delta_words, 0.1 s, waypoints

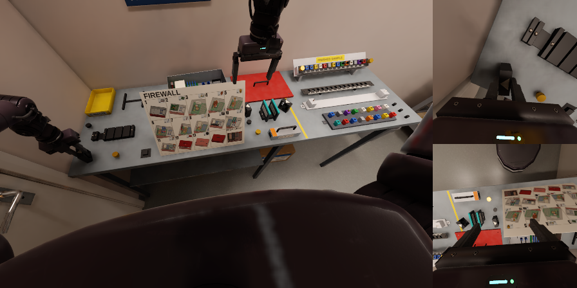R 121 328 440, 0 100 0, -99 0 -17, 110. L -614 603 294, -1 100 0, 84 1 54, 24. Base. Camera 667, 0 87 49, 100 0 0

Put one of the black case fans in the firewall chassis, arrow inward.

R right 0 tipaway 0 L up 44 tipaway 0 close 4 B501500500
